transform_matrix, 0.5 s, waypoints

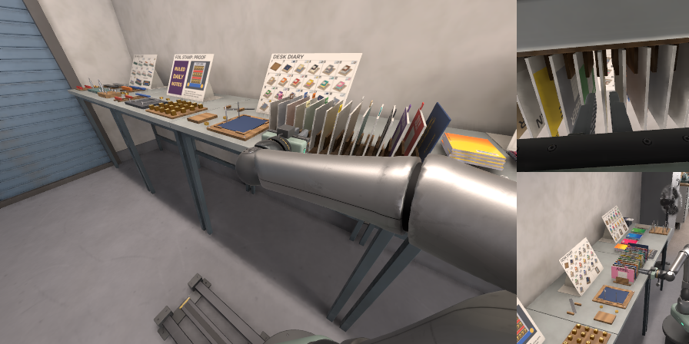R 472 -55 70, 72 -69 0, 69 72 -1, 16. Base. Head -9 34. Camera 20 137 256, 82 -12 -56, -15 -99 0
matrix: -0.004 0.692 0.722 0.472 -0.003 0.722 -0.692 -0.055 -1.000 -0.005 -0.001 0.070; gripper: 0.016
base: 0.000 0.000 0.000
head: -0.151 0.594

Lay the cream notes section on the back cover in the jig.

matrix: -0.005 0.690 0.723 0.487 -0.004 0.723 -0.690 -0.068 -1.000 -0.006 -0.001 0.070
